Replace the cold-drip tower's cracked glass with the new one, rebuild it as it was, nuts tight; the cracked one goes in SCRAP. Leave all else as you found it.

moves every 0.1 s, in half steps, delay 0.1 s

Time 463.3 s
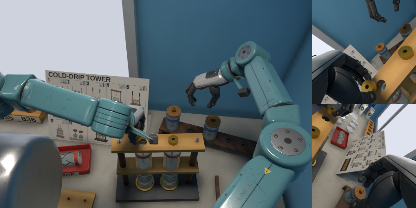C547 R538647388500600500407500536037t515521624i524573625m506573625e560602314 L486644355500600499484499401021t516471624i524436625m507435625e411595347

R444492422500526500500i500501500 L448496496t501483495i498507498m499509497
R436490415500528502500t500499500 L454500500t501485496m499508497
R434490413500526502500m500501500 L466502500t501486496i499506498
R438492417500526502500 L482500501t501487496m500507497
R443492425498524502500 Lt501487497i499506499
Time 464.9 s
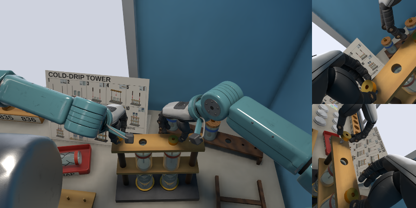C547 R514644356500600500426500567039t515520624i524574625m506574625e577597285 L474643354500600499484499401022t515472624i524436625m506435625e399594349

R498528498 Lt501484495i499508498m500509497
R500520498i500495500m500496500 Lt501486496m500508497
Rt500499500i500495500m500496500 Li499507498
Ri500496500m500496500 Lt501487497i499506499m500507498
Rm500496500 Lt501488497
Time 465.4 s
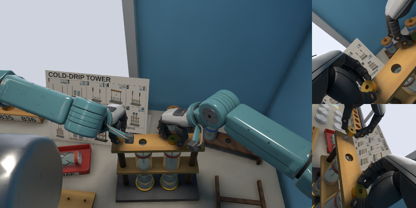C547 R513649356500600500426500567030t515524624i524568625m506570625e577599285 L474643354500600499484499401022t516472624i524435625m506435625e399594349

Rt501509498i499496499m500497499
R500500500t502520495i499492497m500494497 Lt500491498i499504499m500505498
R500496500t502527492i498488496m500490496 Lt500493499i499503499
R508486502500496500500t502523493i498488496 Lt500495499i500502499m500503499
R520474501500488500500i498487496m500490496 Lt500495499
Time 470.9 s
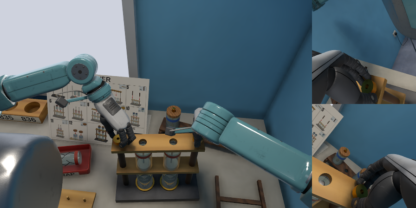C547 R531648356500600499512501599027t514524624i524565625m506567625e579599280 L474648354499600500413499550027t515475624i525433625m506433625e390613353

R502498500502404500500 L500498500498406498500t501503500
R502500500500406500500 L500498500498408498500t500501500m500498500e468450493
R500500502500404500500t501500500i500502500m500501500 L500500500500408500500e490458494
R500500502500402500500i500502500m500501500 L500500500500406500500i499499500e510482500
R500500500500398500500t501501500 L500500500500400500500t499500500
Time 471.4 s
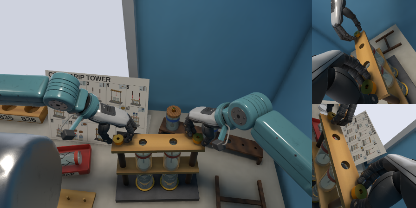C547 R531648356500600500431501572032t514522624i524569625m506569625e581603275 L474648354499600500405499467033t516477624i525430625m506430625e378603352

R500502500500392500500m500501500 L500500502498396500500
R498500500502388500500t500502500i500499500m500500501 L502498502500392500500t499498500i500501500m500501500
R498500498500386500500t500505500i500495500m500496500 L502500500500390500500t500494500i500505500m500505500e590474492
R498500498500388500500t500505500m500496500 L500500502500390500500
R498500500500420500500t500502500i500499500m500499500 L498500502502420500500t500499500i500501500m501500500
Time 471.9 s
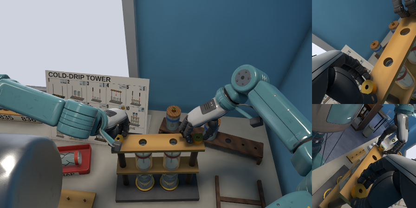C547 R531648356500600500402500481028t515525624i524568625m506568625e574602294 L474648354500600499473499404028t515475625i524432625m506432625e394598351

Rt501508498i499498499m500498499 L500500500t501492498i500502499m500501499
R500500500500526498500t501518495i499494498m500494498e511496479 L500500500500526500500t502483495i499506498m500505498e478494503
R500500500500578498500t502526491i498490497m500490496 L500500500498576500500t503474491i499510497m499510496
R498500500500608498500 L500500502498604500500i499509497
R498498500502616500500t504525492i498488497m500490497e540506404 L500500502500612500500t502475491i499510497m500510496
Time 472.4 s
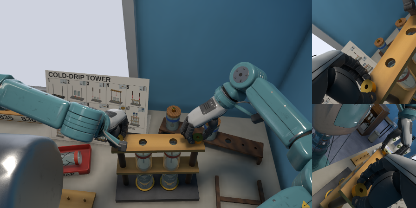C547 R532648356501600499400501492022t514528624i524565625m506565624e573602297 L474648354500600500463499407022t515472624i524435624m506435624e396597350

R498498502502612500500t504524492 L500498502500610498500t502476492
R498498502502608502500i499489497m500491497 L500498502500606498500
R498498502502604502500t504522493i499491497m500493497 L502498502498600498500
R498498502502598502500t503517495i499494498m500495498 L502498502498596498500
R496498502502596500500t503514497i499496499m499497499 L502500502500594498500t501478493i498509498m499508497
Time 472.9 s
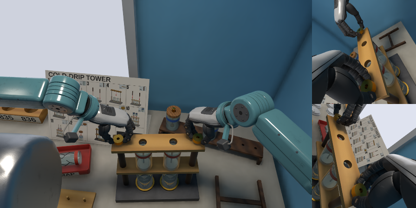C547 R532648356501600499438501579022t514527624i524564625m507564624e580604276 L474648354499600500403499476021t515471624i524435624m507435624e379605352

R496498502502596500500t503511497i499497499m500498499e498486500 L502498500500594498500t501480493i498508498
R498500502502598500500t504509498i499498500m500499500 L502498500498596498500t500481494i498507498m500507498
R498500502502604500500 L502500500498602500500t500482495i499507498m500506498
R498498502502608500500t504509498m500498499 L502498500500604500500t500485496i499506499m500505499
R498498502502576500500t501504499i500499499m500499499 L502498498500572498500t500494498i500503499m500502499e566496497
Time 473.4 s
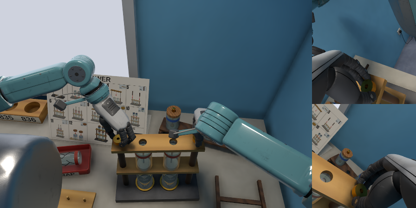C547 R531648356500600499524501597023t514527624i523565625m506565625e579600279 L474648354500600500420500560022t515472624i524435625m506435624e388614353

R498500502502528500500t499500500i500500499m500500499 L502500498498528500500t500501500i499500500m500500499
R498500502500468500500t500499500i500501500m500501500 L502500500500470502500i500499500m500499500
R500500502498418498500t500498500i500502500m500502500 L502500500500420502500t499501500i500498500m500498500
R502498500500398498500t500498500i500503500m500502500e521532433 L500500500500400500500t500501500i500497500m500497500
R502498500502400500500t500498500i500503500m500503500 L498498498500404498500t500502500i500497500m500497500
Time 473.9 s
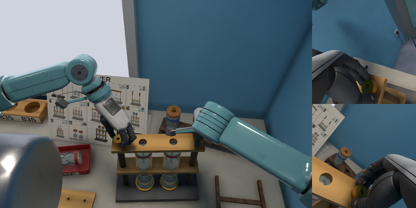C547 R531648356500600499510501600028t514524624i524566625m506567624e579600280 L474648354499600500412499548027t515475624i524433625m506433624e389614353

R502498500502404502500t500498500m500502500 L500498500500408500500i500499500m500499500
R502500500500406500500t500499500 L500500500498408500500e468450493
R500500500500404500500i500501500 L500502500498408498500t500501500i500499500m500499501e492468496
R498500500502400500500t501500500i500502501m500501501 L500500500498404498500t500501500e512482499
R500502500502398500500 L500500502498400500500m500498501
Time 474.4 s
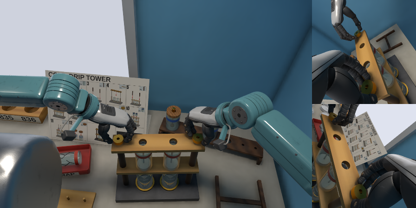C547 R531648356500600499429501571032t514522624i524569625m506569624e580603275 L474648354500600500406500466031t515476624i524431625m506431625e378605352

R500500500500394500500 L502498502500396500500
R498502498500388500500t501502500i500498500m500498500e468488588 L502500500500392500500t500498500m500501500
R498500500500386500500t501505500i500495500m500495500 L500500502500390500500t500495500i500504500m500505500
R500500500500388500500t500505500e454490592 L498500502500392500500t500495500e593478486
R500500500500424500500t500501500i500499500m500499500 L500498500502424500500t501500500i500504500
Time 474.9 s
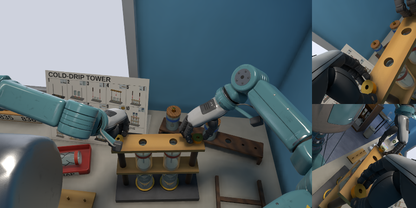C547 R531648356500600500402500480028t515525624i524567626m506567625e574601294 L474648354500600499474499403028t515475624i524432625m506433625e394599351

R498500500500468498500t500508498i500497499m500498499 L500500498502466502500t501495499i500499500m500501499e534484490
R498500500500492498500t501518495i499492497m500494497 L500500500t502486497i500503499m500504498
R500500500t502522493i499490497m500491496 Lt502477493i499508498m500509496
Rt502523493i499490497 Lt502481494i499507498m500508497
R498500498500504500500t502523492i499489497m499492497 L500500502500504500500t502478493i499507498m500509496
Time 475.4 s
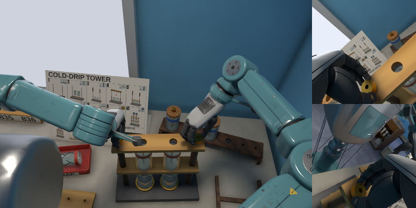C547 R531648356500600500410499456022t515527624i524565625m507564624e569601303 L474648354500600500498500400023t515473624i523435625m506435625e403596349

R500500498500538498500e519498467 L500500502498534500500t502476492i499508498m499511496
R500500500500582498500t503523492i498490497 L500500502498574498500
R500500498502608498500t504522493m500493497 L500500502500600498500
R498498498502616500500t505519494i498491497m500494498e540508402 L500500502500606500500t502477492m500509496
R498498500500614502500t505517495i498492497m500495498 L500500502500604500500t501479493i499507498m500508497
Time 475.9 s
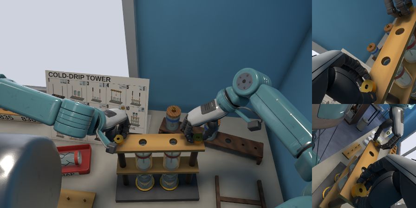C547 R532648356501600500401501513021t513528624i524565625m506563624e575602292 L474648354500600500447500415022t515472624i524435625m505436624e392598351

R498498500500608502500t505515496i499493498m500497499 L500500500500600498500t501480494i499506498
R498498500502604502500t504513496i499494498 L502500500498596498500t500481494m500507497
R496498500502600502500 L502500502498592498500t500482494i499506498
R496498500502598502500t504515496e503494478 L502500502500588498500
R496498500502596502500t504520494i498491498m501494498 L502500502500586498500t501481494
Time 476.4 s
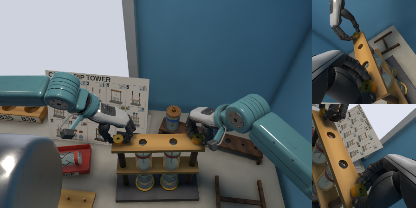C547 R532648356501600499453502588022t514527624i524565625m505564624e581604275 L474648354499600500401499486022t515473624i523435624m505435624e378606352

R496498500502596500500t505523493i498490497m500493497 L502500500500588498500t501477493i499508498m500509497
R496500500502602500500i498489497 L502500500498594500500t501477492
R496498502502608500500t505521494m500492497e475456571 L502500500498598500500t501480494i499507498m500508497
R496498502504576500500t502509498i499495499m500497499 L502500498500570498500t500492498i499503499m500503499
R496498502504528500500t500499500i500501500m501501500 L502498498500526498500t500501500i499500500m500499500
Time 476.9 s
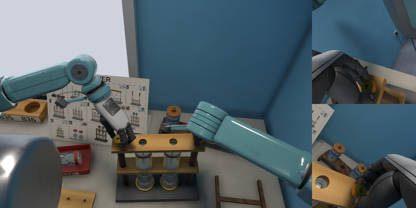C547 R532648355500600499540501592022t513528624i524565625m506564624e578598283 L474648354500600500422500563022t515472624i524435625m505435624e389614352

R496498502502468502500i500502500m500502500 L502498498500468502500t500501500i500499500e474490501
R496500502500420502500t501499500i500502500m500502500 L502500500500420502500t500501500i500498500m500498500
R498498500502400500500t501499500i500503500m500502500 L500500500500402500500t500501500i500497500m500497500
R500498500502400500500t500499499m500502500 L498500500500404498500i500498500
R502498502502404500500t500499499 L500500500498406500500t500501500e462448494
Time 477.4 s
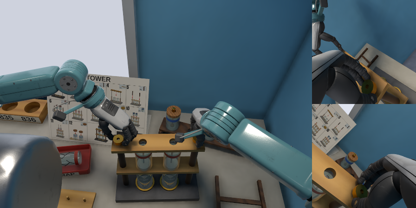C547 R531648356500600499491501600028t514525624i524568625m506567624e580601277 L474648354500600500402500519029t515476624i523432625m505432624e383611352

R502500502502406500500 L500500500498408500500i500501500e486456495
R500500500500404500500 L500500500500408500500t500501500i501500500m500499500e510482500
R500500500500400500500 L500500500500404500500t500501500i500499500m501498500
R498502500500398500500m500501500e485486557 L502500502500400498500i500498501m501498501
R500500500500394500500t501500501i500501500m500502501 L502498502500394498500
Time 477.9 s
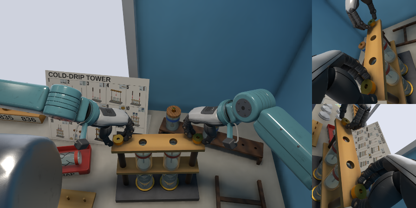C547 R531648356500600499418501557030t514524623i524569625m506568624e580603278 L474648354499600500421499438031t515476624i524431625m506430625e381603352

R498500498500388500500t501499501i500500501m501501501 L500498500500390500500t500498500i500500501m500500501e586466492
R498502498500386500500t501503501i500496500m501497501e460488592 L500500502500390500500t500495500i500505500m500505500e595470486
R500500500500388500500 L500500502500392500500e597462478
R498498500500424500500t501504500 L500498500500426500500t501495499i500503499m500503499e567464477
R498500500500472500500 L500500500500472502500t502486497i499505498m500504498
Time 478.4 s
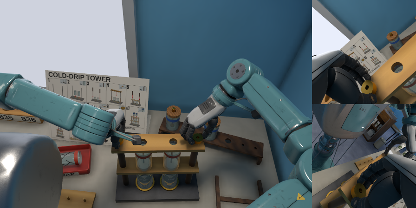C547 R531648356500600500407500463026t515525624i524566625m507566625e571599299 L474648354500600500505500400026t514475624i523434626m506434625e403595349

R500502500500532498500t501513497i499495499m499495498 L500502500500530500500t503478493i499509497m500508496
R500502500500582498500t502522493i499490497m499491496 L500500500500580500500t503476492i499510497m500509496
R500500500500608500500t502525492i498488497m499490496 L500500500500606500500t503475492i499511497m500510497
R500500500502614500500t503525492i498488496m500490496 L500500502500612500500
R498500500502610500500e528508415 L500500502498610498500
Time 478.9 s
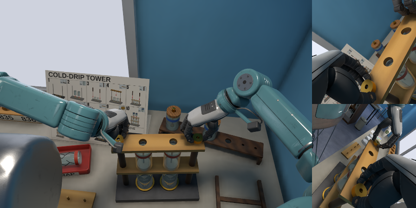C547 R531648356501600500403501526021t514528624i523564625m506564624e578602286 L474648354499600500447500415022t515472624i524436625m507435624e389596351

R498498502502606502500t504523493i499489497 L500500500498606498500t502478493i498510497m499508497
R500498502500602502500t504520493i499490497m500492497 L502500500500600498500t501482494i499508498m499507497
R500500500500598502500t504518495i499492498m500494498 L502500502500596498500t501485496i499506499m500505498
R498500500500596502500t503513497i499495499m500496499 L500500502500594498500t501488497i499505499m500504499
R498500502500594502500t503510498i499496499m500497499e498486502 L502500500500592498500t500489497m500503499
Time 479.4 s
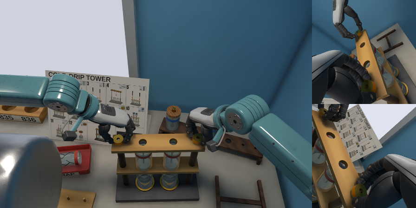C547 R531648356501600499454501589022t514527624i524564625m507564625e581603274 L474648354499600500402499481022t515472624i524435625m506435624e378603352

R498500502500596500500t504508498i499497499m500498499 L502500500500592500500t500490498i499505499
R498500500500602498500t504506499i499498500m500499500 L500500500498600500500t499491498i500504499m500502499e554532504
R500500502500606500500t504505499 L500502500498604500500t499492498i500503499
R500500502500574500500t502502500i500499500m500499500 L502500500500574498500t500497499i500502499m500501499
R500500502500528498500t499500500i500500499m500499500 L502500500500528500500t500501500i499500500m500500501e524498499
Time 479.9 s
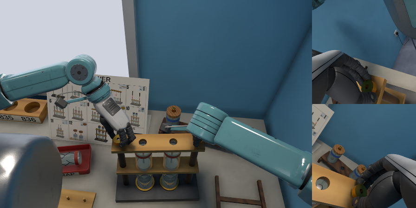C547 R531648356499600500539500592024t514526624i524565626m507565625e578597282 L474648354500600500422500562023t515473624i524435625m506435624e389612353

R500500500500470498500t500499500i500501500m500501500 L500500500500468502500t500501500i499499500m500499500
R500500500498420498500t500499500i500502500 L500500500500420502500t499501500i500498500m500498500
R500500500500400498500t500498500i500503500m500502499e521534437 L500500500500402500500t500502500i500498500m500497500e432466497
R500500500502400500500t500497500i500504500m500503499 L500500498500404498500t500503500i500497500m500496500
R502500500500404500500t500497500 L500500498500406498500m500498500
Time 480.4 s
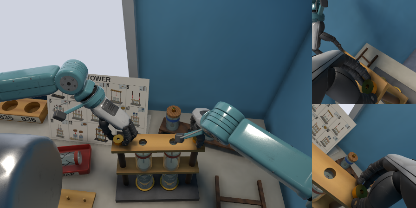C547 R531648356500600500491500600029t513524624i524567625m507567625e580601277 L474648354499600500402499518029t515476624i524432625m506432625e382608352

R502500502500406500500t500499500m500503500 L500500500498408500500i500498500m500498500
R502500502500406500500t501500500i500501500 L500500502498408500500e510468496
R500500500500402500500i500501500e492496540 L500500502498404500500i500499500
R500500500500396500500i500501500 L502498500500400498500
R500502500500392500500t501501500 L500500502500396500500
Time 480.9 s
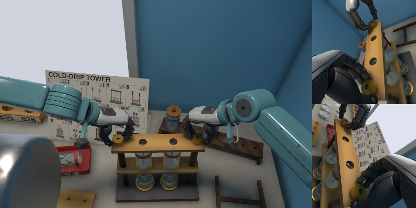C547 R531648356500600499418501557033t514522624i524570625m507571625e580602278 L474648354499600499421499438033t515478624i524430625m506430625e381598351

R498500500502388500500t501503500i500499500m500499500 L500498502500392500500t500498500i500501500m500501500
R498502498500386500500t501506500i500495500m500496500 L500500500500388500500t500495500i500505500m500504500
R498500498500388500500e454490590 L500500500502390500500t500495500e601486479
R498500500500424500500t500501500m500496500 L500500500502426502500t500496500i500504500m500504500
R498500500500468500500t500505499i500499500m499500500 L500500500500468502500t501495499i500501500m500500499
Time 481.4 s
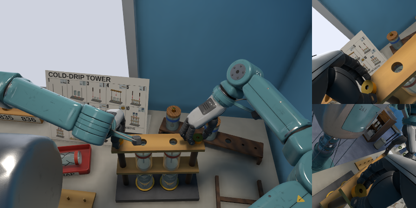C547 R531648356499600500407499463026t516525625i524566625m507567625e572601299 L474648354500600500505500400027t514475625i524434625m506433625e403593348

Rt500515496i499496498m500496498 Lt502486496i499504498m500503498
Rt501524492i499491497m500492497 L500500500t503477493i499508497m500507497
R498500500500504498500t502526491i499490497m500491497 L500500500500504500500t503475492i499510497m500509497
R498500500500538498500t502526491i499489497m499491497 L500500502500534498500t503475492i499511497m500510497
R498500500502582498500 L500500502498574498500
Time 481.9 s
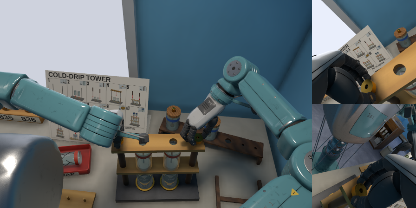C547 R531648356500600499408500460022t516528624i524564625m506565624e570601302 L474648354499600500508500400022t514472624i524435625m506435624e406592347

R498498500502608498500e544502410 L500500502498600500500e411510520
R498498502500614500500t503523492i498491497m500493497 L500500502500606500500t504476492
R498500502500612502500t503520494i498492498m500494498 L500500500500604498500t504478493i499510497m500508497
R498500502502608502500t503518495i498493498m500495498 L502500500500600498500t503480494i499509498m500507498
R498498502502602502500t503516496i498494499m500496499 L502500500500594498500t502481494i499508498m500506498e446528502
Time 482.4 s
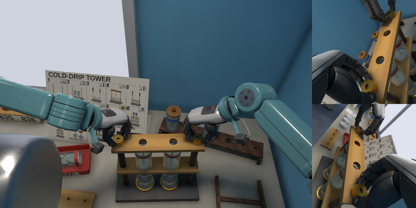C547 R531648355501600499415501552022t515528624i524564625m506564624e579603282 L474648354499600500429500430022t515472624i524435625m506435624e386596351

R498498502502598500500t503515496i499495499m500497499e508502460 L502500500498590498500t502482495
R498500502502596500500t503514496i499496499m500498499 L502500500498588500500t502485496i499507498m499505498
R498500502502596500500t503512497i499497499 L502500500500588500500t501486496i499506498
R500500502500596500500 L502500500500588498500t501486496m500504498
R500500502500602500500t504514497i499495499m500496499e484466551 L500500500500594500500m500503499
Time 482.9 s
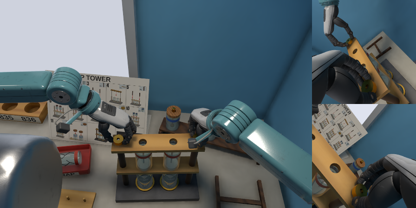C547 R531648355500600499487501599023t514527624i524565625m506565624e581603274 L474648354500600500400500503023t515473624i524435625m506436624e378605352

R500500502500606500500t504515496i499494498m500495498 L500500498500598500500t501487497i499505499
R500498502502574498500t502506499i500498500m500498500 L502500498498570500500t500495499i499503500m500502500
R500498502502528498500t500499500i500501500m500501500 L502500498498526500500t500501500i500501500m500501500
R500498502500468498500t500499500 L500500498500468502500t499501500i500499500m500499500
R500500500498420498500t500498500i500502500m500502500 L500500500500422502500t499501500i500498500m500498500
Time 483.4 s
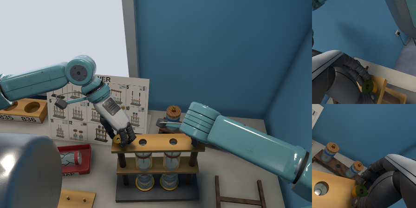C547 R531648356499600500542500591025t514526624i524565625m505566624e577597286 L474648354500600499415501553025t516475625i524434625m506435624e388612353

R500500500500400498500t500498500i500503500m500502500 L498500500500404502500t500501500i500497500m500497500e442454495
R502500500502400500500t500498500i500503500m500503500 L500500498500404500500t500502500i500497500m500497500
R504500502502404500500 L500500498500406500500t500503500i500498500m500498500
R502500502500406500500i500502500m500501500e502502496 L500500500500408498500t500502500m500498500e504464496
R502500500500404500500t500499500i500501500 L500500502500408498500i500499500m500498501
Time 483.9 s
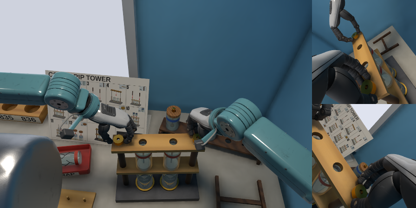C547 R531648356500600500458500591031t514523624i524569625m505569624e581604274 L474648354499600500404499472031t515477624i524431625m506432624e378601351

R500500500500400500500i500501500 L500500502498404500500
R500502500500398500500t501500500i500501500m501501501 L502498500498400500500
R498502500500394500500e477486573 L502498502500396500500
R498500498500388500500t501503500i500499500m501500501 L500500502500392500500t500497500i500502500m500502500e595472486
R498500498500386500500t500506500i500496500m500495500 L500500500500390500500t500494500i500505500m500505500
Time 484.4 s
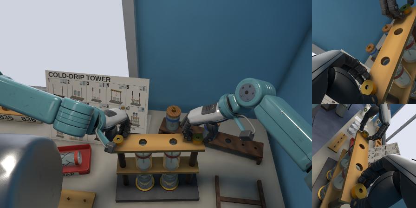C547 R531648356500600500402500521033t515523624i524570625m506570625e578602285 L474648354500600499462499407033t515478624i524430625m506430625e391594350

R498500500500388500500 L500500498500392500500
R498500500500424500500t500501500i500499500m500499500 L500500498500428502500t501494499i499502500m500502500
R498500500500472500500t500506498i500500499m500499499 L500500500500474502500t502487497i499504499m500504498
R500500500500532498500t501515496i499496499m500495498e517496473 L498500500500530500500t503478493i499508497m500509496
R500500500500582498500t502524492i499491497m499490496 L500502500500578500500t503477492i499509497m500509496
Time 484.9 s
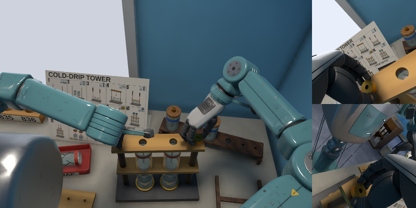C547 R531648356500600500408500461026t515526624i524567625m506566625e570601302 L474648354500600500520500402023t515473624i523435625m506434625e409593347

R498500500500608500500t503525491i499490497 L500500502500604500500t502476492i499511497m500511496
R498500500500614500500t504525491i499489497m500490496e540506402 L500500502500612498500t502476492e399514519
R498498500500612500500 L500500502500610498500m500511496
R496498500502608502500t505524492 L500500500500606498500t501478493i498509498m500509497
R496498500502604502500 L502500500500600500500t501482495i498507498m500507498
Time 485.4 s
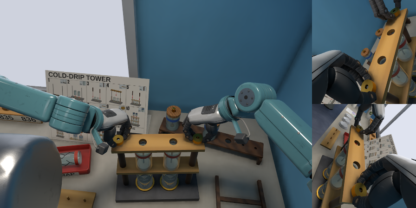C547 R532648356501600499415502552021t514528624i524565624m507564624e579602282 L474648354499600500435500424022t515472624i524436625m506435624e388595351

R496498500502600502500t505523493i498491498m499492497 L500500500500596498500t501485496i499505498m500506498e456520500
R496498500502596502500t505520494i498493498m499493498 L500500502498594498500t501489497i500504499m500504499
R496498500502596500500t505518495m499494498 L500500502498592498500t500491498i500502499m500503499
R496500502502596500500t504516496i499494499m500495499e493478524 L502500502500592498500t500492498
R496500502502602500500t504515496 L502500500500598498500t500491498
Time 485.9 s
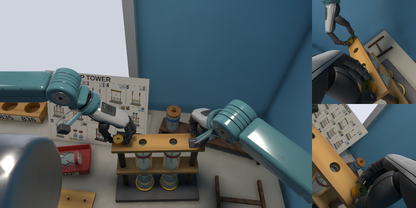C547 R532648355501600499487501599022t514528624i523566625m506564624e581603274 L474648354500600499400500500023t515473624i524435625m506435625e378603351

R498498502502606502500t504513497i500495499m500496499 L502500500500604500500t500491498
R498498502504576500500t502505499i500498499m500498499e477466557 L502500500500574498500t500496500i500501500m500501500
R496500502502528500500t500499500i500500499m500500499 L502500498500528498500t499500500i500499500m500499500
R496500502502468500500i500502500m500501500 L500500500502470502500t499501500
R498500502500420500500t501499500i500502500m500502500 L500502500502422504500t499501499i500498500m500498500
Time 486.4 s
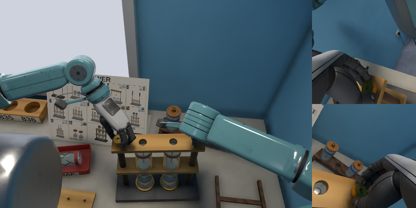C547 R531648356500600499542501591025t513526624i523566624m506566624e576596286 L474648354501600499415501553026t516475625i524434625m506434625e388612353

R500498500500400500500t501499500i500503500m500502500 L500500500500402502500t500502499i500497500m500497500
R500498500502400502500t500498500i500503500m500503500 L500500500500404498500t500503500i500497500m500496500
R500500502502404502500t500498499i500501500 L500500500500408498500i500498500
R502500502502406500500i500499500e502504496 L500500500498410500500e504462496
R502500500502404500500 L500498500498408500500i500499500
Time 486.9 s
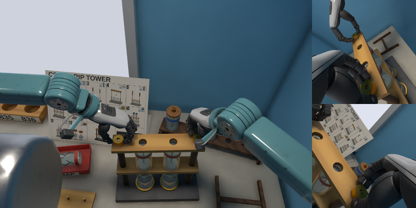C547 R531648356500600499458501591031t514523624i523569625m506569625e581604274 L474648354500600500404500472033t515478625i524431625m506430625e378602351

R500498500502400500500t500499500 L500500500500404500500
R498500500500398500500i500501500m500501500 L500500502502400498500
R498502500500392500500t501500501i500502501 L500500502500396500500t500499499
R498502498500388500500i500501501m500499501 L500500500500394500500t500497499m500501500e592476488
R498500498500386500500t501504501i500497501m500496501 L502500500500390500500t500494500i500503500m500505500
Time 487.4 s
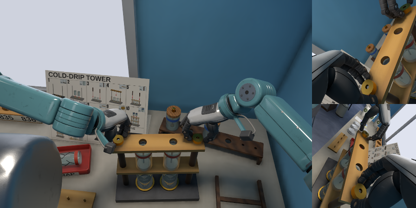C547 R531648356500600500402500521032t514522624i524570625m506570625e578602285 L474648354500600499462499408033t515477624i524430625m506430625e391594350

R500500500500390500500t500505500i500495500 L500500500500392500500t500496500
R498500500500424500500t500503500i500499500m500499500e465490564 L500498500500426500500t500502500i500503500
R498500500500466498500t501510498i500496499m500496498 L500500500500468500500t501499500i500499500m501500500
Rt501519495i499492498m500492497 Lt502489498i499502500m500503499
Rt502527491i499488496m500489495 Lt502479495i499507498m499508497
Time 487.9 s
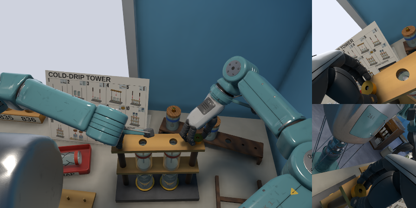C547 R531648356500600500410499456025t516526625i524565625m506565625e570601302 L474648354501600500524500403028t515476624i524432625m507434625e409593347

R500500500500504500500t502525492i499490497m500491497 L500500500500504500500t502480494i499508498
R498500500500538500500t501523493 L500500502500538500500t502481494m500508496e468494507
R498500500502582498500t501521494i498492498m500493498 L498500502500582500500t502479493i499507498m500510496
R498500500502608498500t502518495i498493498m500494498 L498500502500608500500t502477492i499508498m500510496
R500500500500614500500t502513497i499496499m500496499 L500500502500614500500e399514517
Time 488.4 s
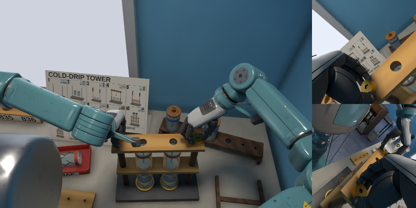C547 R531648356501600500400501493022t514527624i524564625m506564625e573601296 L474648354500600500486500401022t516472624i524435624m506435624e402592348

R500500502500612502500t502509498i500498499m500498499 L500500502500612500500
R500500500500608502500t503508499i500498500 L500500502500610498500
R498500500500602502500t503507499i499499500m500499500 L502500502498604498500e436528503
R498500502500596500500t503506499 L502500502500598498500t500479493
R500500500500592500500 L502500500500594498500
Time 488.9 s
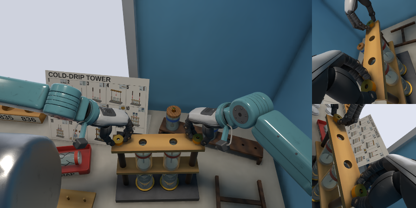C547 R531648356500600500439501579024t514526625i524564625m506565625e580604276 L474648354499600499410499456021t516471624i524435624m506435624e380598351

R500500500500592500500t503505499i500499500m500499500e498488500 L502500500500594498500t499480494i498507498m500509497
R500500502500592500500i501500500 L502500502500594498500t499482494i499506498e524560509
R500500502500598500500t502504499 L502500500500598498500m500508497
R500502502500606500500t501503499 L502500500498606498500t499484495i499505498m500507497
R502500502500584500500t501501500m500499500 L502500500498584498500t499492498i499503500m500504499
